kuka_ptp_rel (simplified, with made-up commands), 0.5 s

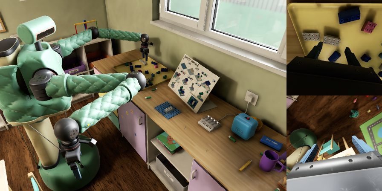R joints 94 13 78 123 81 97 43, 259 -762 961, 0 0 -100, 0 -100 0, 110. L joints 89 57 -94 82 90 -85 32, 869 502 793, 0 -1 -100, 12 -99 1, 72. Torso joints 513. Camera 420 -1373 1712, 18 79 -58, 97 -24 -3

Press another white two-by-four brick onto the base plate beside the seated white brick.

L: PTP_REL {A1 -0.48, A2 0.49, A3 0.19, A4 -0.34, A5 -0.15, A6 0.58, A7 -0.16}
